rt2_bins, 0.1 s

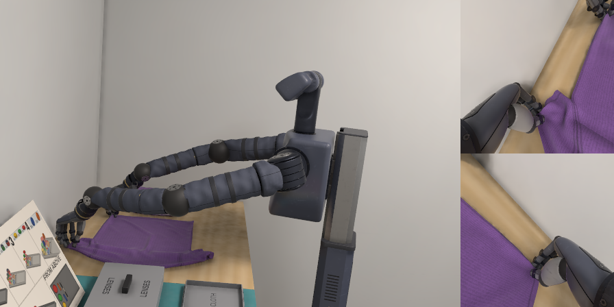R 770 -91 816, 10 -15 -98, 96 26 6, 0, tips 13 36 125, 21 49 125, 4 49 126, -12 47 122, -27 49 110. L 757 230 816, 5 1 -100, -93 38 -4, 1, tips 15 -35 125, 22 -50 126, 4 -52 126, -12 -48 122, -28 -49 109. Base. Camera -98 1748 1536, 21 -95 -21, -97 -24 9

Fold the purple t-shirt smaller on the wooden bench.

0 128 128 128 128 128 128 255 128 128 128 128 128 128 128 128 128 128 128 128 128 128 128 128 128 128 128 128 128 255 128 128 128 128 128 128 128 128 128 128 128 128 128 128 128 128 128 128
